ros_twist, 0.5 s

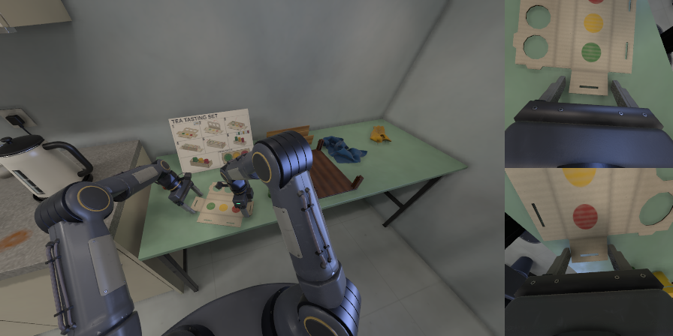R 466 -127 29, -10 -21 -97, 91 -42 0, 72. L 567 93 19, -21 -45 -87, -91 41 0, 88. Camera 53 -23 671, 70 -21 -69, -29 -96 0

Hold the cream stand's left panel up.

right_twist: {linear: {x: 0.006, y: 0.013, z: 0.006}, angular: {x: -0.42, y: 0.19, z: 0.00}}
right_gripper: {position: 0.087}
left_twist: {linear: {x: -0.001, y: 0.000, z: -0.002}, angular: {x: 0.00, y: 0.00, z: 0.00}}
left_gripper: {position: 0.061}
